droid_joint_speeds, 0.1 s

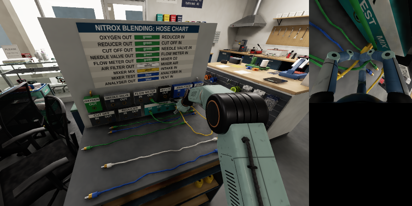R joints 19 30 76 20 29 34, 680 -198 67, 58 -7 -81, 31 -90 30, 1, tips 0 -8 134, 7 2 128, -4 9 134. Torso joints 149. Base. Head -17 32. Camera 68 184 562, 81 -25 -52, -30 -95 0

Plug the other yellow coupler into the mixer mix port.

[0.01, -0.10, 0.20, 0.07, -0.08, -0.09, 0.91, 0.000, 0.000, 0.000, 0.000, 0.000, 0.000, 0.000, 0.000, 0.000, 0.000, 0.000, 0.000, 0.00, 0.00, 0.00]
